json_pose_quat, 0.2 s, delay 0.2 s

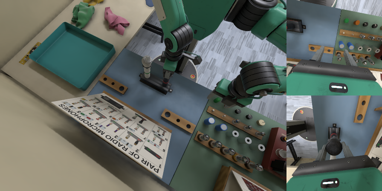R 416 65 201, 0 0 -100, 97 25 0, 50. L 441 317 212, 1 0 -100, 0 100 0, 67. Base. Camera 735 149 745, -26 -21 -94, -54 84 -4
{"right": {"position": [0.416, 0.065, 0.201], "rotation": [0.002, 0.611, 0.791, 0.001], "gripper": 0.050}, "left": {"position": [0.441, 0.317, 0.212], "rotation": [0.003, 0.001, 1.000, -0.001], "gripper": 0.067}, "base": [0.000, 0.000, 0.000]}

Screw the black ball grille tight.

{"right": {"position": [0.416, 0.065, 0.203], "rotation": [0.006, 0.781, 0.624, 0.003], "gripper": 0.065}}
